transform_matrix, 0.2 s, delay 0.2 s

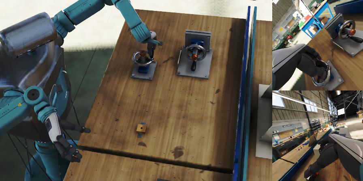R 452 -425 440, 87 -2 -49, 8 -98 18, 96, tips 15 -12 123, 21 106 124, 4 106 125. L 511 321 162, 0 -1 -100, -1 -100 1, 29, tips 16 -25 124, 24 -69 125, 6 -69 125. Base. Camera 852 -1076 1507, -20 63 -75, 97 22 -7
right matrix: 0.486 0.081 0.870 0.452 0.196 -0.980 -0.019 -0.425 0.852 0.180 -0.492 0.440; gripper: 0.096; thumb: 0.015 -0.012 0.123; index: 0.021 0.106 0.124; middle: 0.004 0.106 0.125
left matrix: 1.000 -0.012 0.000 0.511 -0.012 -1.000 -0.009 0.321 0.000 0.009 -1.000 0.162; gripper: 0.029; thumb: 0.016 -0.025 0.124; index: 0.024 -0.069 0.125; middle: 0.006 -0.069 0.125
base: 0.000 0.000 0.000

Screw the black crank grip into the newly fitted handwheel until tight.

right matrix: 0.486 0.082 0.870 0.452 0.196 -0.980 -0.017 -0.426 0.852 0.179 -0.493 0.440
left matrix: 0.659 0.752 0.005 0.511 0.752 -0.659 0.001 0.321 0.004 0.003 -1.000 0.163; thumb: 0.015 -0.025 0.124
